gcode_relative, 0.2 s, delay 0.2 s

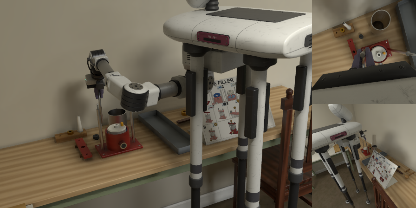R 653 245 271, 36 -15 -92, -40 -92 -1, 11. Base. Camera -789 1124 894, 70 -60 -38, -66 -75 -5

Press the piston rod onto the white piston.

G91 G1 X-15.5 Y-8.2 Z-5.9 A0.0 B0.0 C0.3 S0.0
